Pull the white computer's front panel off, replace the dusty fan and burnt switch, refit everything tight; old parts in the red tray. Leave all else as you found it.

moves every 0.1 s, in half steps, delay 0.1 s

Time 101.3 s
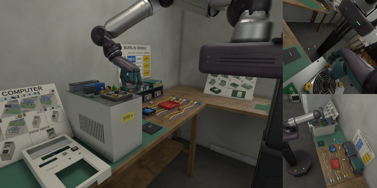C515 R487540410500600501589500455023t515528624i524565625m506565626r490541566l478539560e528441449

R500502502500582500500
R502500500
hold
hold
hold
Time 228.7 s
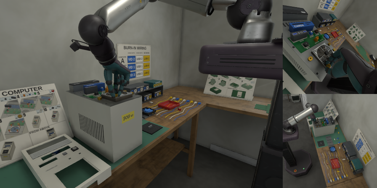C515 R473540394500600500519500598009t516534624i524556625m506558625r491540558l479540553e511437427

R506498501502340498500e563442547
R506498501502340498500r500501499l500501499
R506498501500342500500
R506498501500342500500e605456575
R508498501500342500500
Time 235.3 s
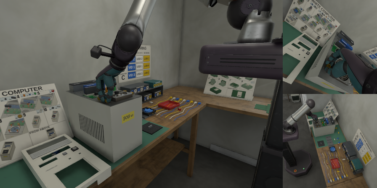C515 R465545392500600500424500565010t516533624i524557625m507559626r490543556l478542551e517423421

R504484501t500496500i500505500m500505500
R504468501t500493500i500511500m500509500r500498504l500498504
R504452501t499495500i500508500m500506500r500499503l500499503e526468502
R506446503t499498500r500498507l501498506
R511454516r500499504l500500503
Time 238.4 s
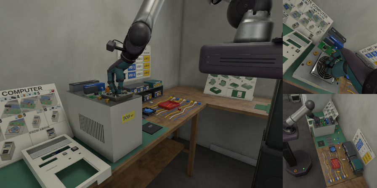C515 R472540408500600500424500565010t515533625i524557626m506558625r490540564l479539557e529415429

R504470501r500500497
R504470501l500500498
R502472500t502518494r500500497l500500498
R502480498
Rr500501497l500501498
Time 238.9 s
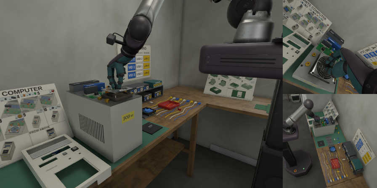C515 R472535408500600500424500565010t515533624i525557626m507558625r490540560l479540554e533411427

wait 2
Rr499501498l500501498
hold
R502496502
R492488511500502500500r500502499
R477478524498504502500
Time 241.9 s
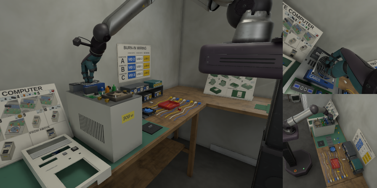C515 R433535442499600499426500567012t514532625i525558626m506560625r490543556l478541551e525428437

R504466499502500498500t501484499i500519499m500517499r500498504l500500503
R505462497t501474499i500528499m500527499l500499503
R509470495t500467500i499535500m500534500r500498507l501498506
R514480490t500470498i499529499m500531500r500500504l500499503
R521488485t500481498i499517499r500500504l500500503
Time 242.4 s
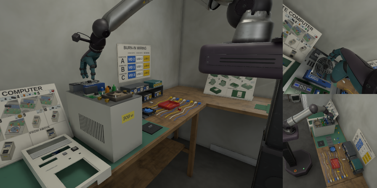C515 R433530441500600500426500567078t515500625i525593626m506592625r490541561l479540556e527425436

R528492479i499508498r500500502l500500502
R535494476i500503499r500500502
R542498471500498500500r500500502l500500502
R544498467i500501500
R549498462r500499501l501500501
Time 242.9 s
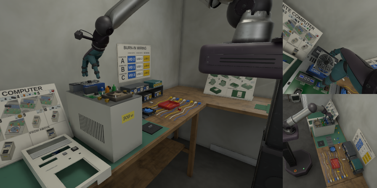C515 R439529437500600500425500567096t515487623i524606624m506606625r490541565l478540559e529420434

R552498458
R555498455
R557498453
R559498451
R561500452
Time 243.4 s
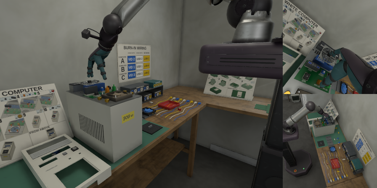C515 R448529428500600500425500566096t515487623i524606624m506606625r490540566l479540559e532415431

R561500452500498500500
R559500453
R559498453e514482488
R557498455e512484490
R554498457e510486490
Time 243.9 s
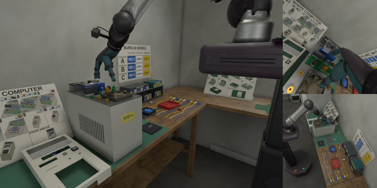C515 R460529419500600500425500566096t515487623i524606624m506606625r490540566l479540559e535410428

R550500460e508486489
R547500464
R542500467
R537498472500498500500
R530498477
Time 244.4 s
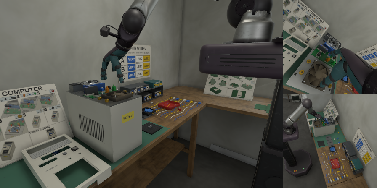C515 R468529411500600500425500566096t515487623i524606624m506606625r490540566l479540559e536407426

R523500482
R519502487
R511510494
R507520497
R504536499
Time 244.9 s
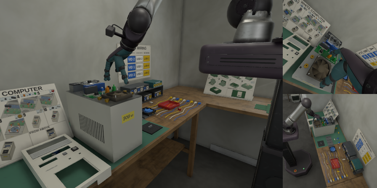C515 R472530408500600500424500565096t515487623i524606624m506606625r490540566l479540559e536407425

R502548500
R502552500
R502548500
R504542501
R504536499
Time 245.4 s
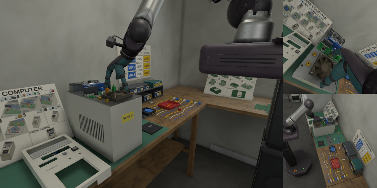C515 R472539408500600500424500565096t515487623i524606624m506606625r490540566l479540559e529415428

R504530501
R504522501e485526514
R502514500
hold
hold
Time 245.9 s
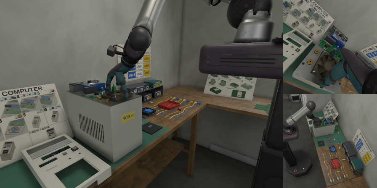C515 R472544408500600500424500565096t515487623i524606624m506606625r490540566l479540559e526419430

hold
hold
R504498501t500505501i500495501m500494500
hold
Rt500505501i500494500m500494500
R504498501500498500500t500507500i500495500m500494500
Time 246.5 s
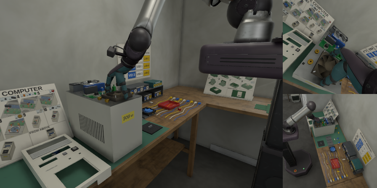C515 R472545408500600500424500565093t515493624i524600625m506600625r490540566l479540559e526419430

R502498500500500500500i500495500m500494500
Rt500501500i500499500m500499500
Rt500509502i500495501m500496501r500500499
Rt500518503i500490502m500491501r500500497l500500497
R504490501t501526502i499487502m500488500
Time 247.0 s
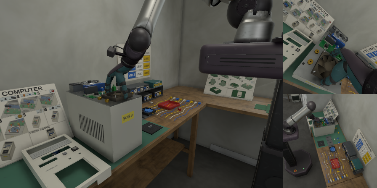C515 R472545408500600500424500565088t515495624i524598625m506598625r490540565l479540559e526419430

R504482501r500500497
R504472501m500488500r500500497l501500498
R504468499l501501498
R504464499r500500497l501501498
R504464499r500500497l500500498
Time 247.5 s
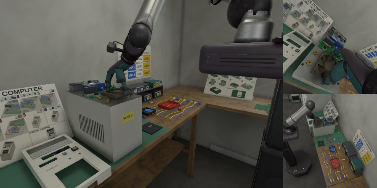C515 R472540408500600500424500565087t515496625i524598625m507598625r490540561l479540555e529415428

R502462500
R502464500r500501498l500500498
R502472500
hold
Rt500523502r499501499l500501499
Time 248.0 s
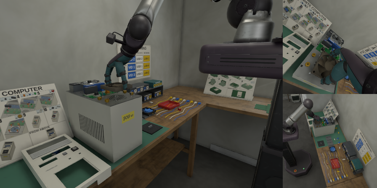C515 R472534408500600500424500565087t515496625i524598625m507598625r491541558l479540552e533410426

hold
hold
R508486510r500501499l500501499
R516474523
R533470553
R553476582
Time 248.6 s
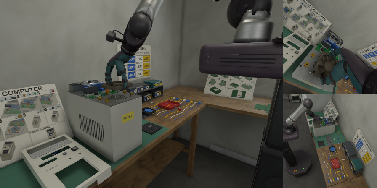C515 R473532410500600500424500565087t515496625i523597625m507598625r490542556l478542551e537407426

R570488614e584472533
R581502632e589484546
R585520639e584504563
R587538639
R586554637
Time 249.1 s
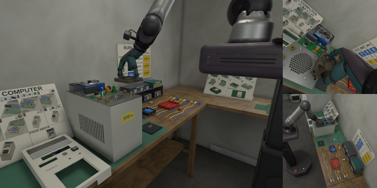C515 R486532433500600500424500565087t515496625i523597625m507598625r490542556l478542551e553405435

R584564634500504500500
R585568632500510500500e573564592
R583570632500518500500e572568586
R583570632500528500500
R583570632502538500500
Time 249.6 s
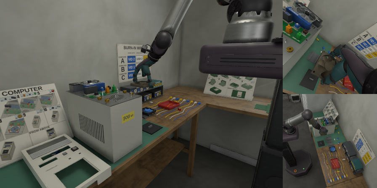C515 R502545459500600500428500569087t515496625i523597625m507598625r490542556l478542551e567416452

R583568632502550500500
R583568632502562500500e528566550
R581568632502570500500
R583570632500576500500
R581570632500578500500
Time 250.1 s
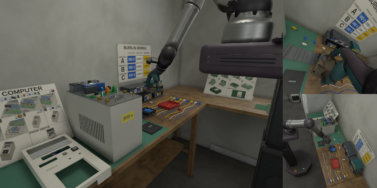C515 R518558486500600500458500591087t515496625i523597625m507598625r490542556l478542551e572429462

R581570632500578500500e489568530
R581568632502578500500e487574530
R581568632502578498500e487582530
R581566632502580498500
R579568629502580498500
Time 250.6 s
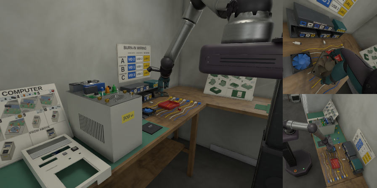C515 R534573512500600500510500599087t515496625i523597625m507598625r490542556l478542551e570444468

R579568629502580500500
R577568629500578500500
R572564622500572500500
R564560609500566500500
R550558576500548500500
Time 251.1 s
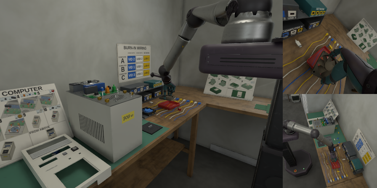C515 R549586538500600500559500581087t515496625i523597625m507598625r490542556l478542551e570467472

R531554544502530500500
R515540519502514500500
hold
hold
hold
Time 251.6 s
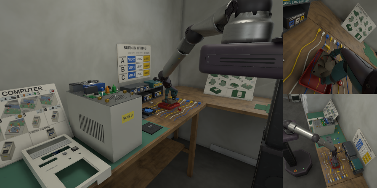C515 R554595546500600500572500569087t515496625i523597625m507598625r490542556l478542551e569480472

hold
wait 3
R499498496
R497498495
hold
hold
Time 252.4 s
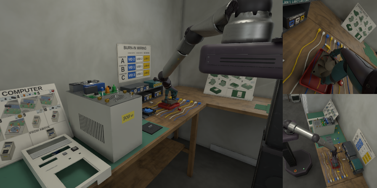C515 R553595546500600500572500569087t515496625i523597625m507598625r490542556l478542551e569480472

hold
R496512497
R494528497498498500500
R494544497
R496546497
R500534498
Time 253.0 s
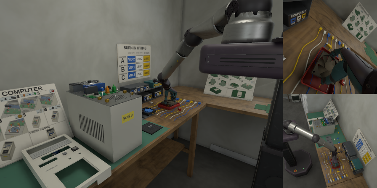C515 R553600546500600499572501570087t515496625i523597625m507598625r490542556l478542551e567487471

hold
hold
hold
hold
hold
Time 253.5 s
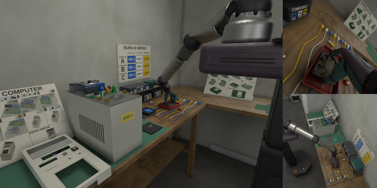C515 R553603546500600499572501570087t515496625i524598625m506598625r490542556l478542551e567489470

R500498498t501512501i500493501m499494500
R500498498500502500500t500499500i500499500m500499500
Rt500498500i500502500m500502500
R500494498t500497500i500505500m500505500
R500476498t500496499i500508499m500509500r500499502l500499501
R497456495502496500500t500495499m500507500r500497503l501497503
R481440482502478500500r500499506l500499504
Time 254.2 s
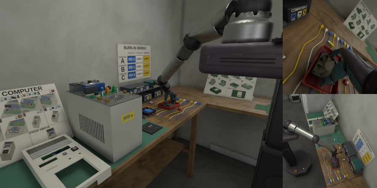C515 R552601546500600499572501570096t515489623i524606624m506606625r490541558l478541552e567487471

R459436465502456500500r500499504l500499503
R435450442500432500500r500500503l500501504
R418468425500412498500r500500502l501499504e486406500
R404482412498400500500r500500502l501499504e479420494
R400488408498394500500r500500502e487436494
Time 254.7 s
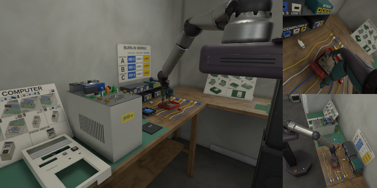C515 R540592537501600501535499594096t515487623i524606624m506607625r490540563l479539558e566468472

R397490405498392502500r500500502e505454497
R397490405498392502500r500500502e526476502
R396490407498392502500
R398490409500392502500
R403490414500398502500
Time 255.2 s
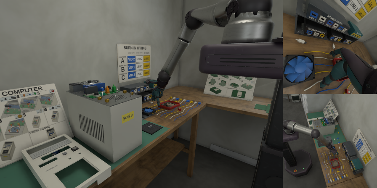C515 R520591519501600500463501593096t515487623i524606624m506607625r490540566l479539559e569461472

R412494424500408502500
R435510444500430502500
R458526464502456502500
R480526484502478502500
R491518492
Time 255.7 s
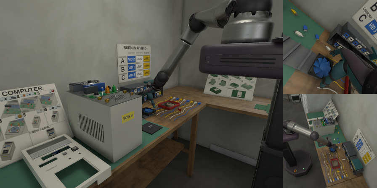C515 R507593508500600500426500567096t515487623i524606624m506607625r490540566l479539559e574467473

hold
hold
R500498498500500500500
hold
hold
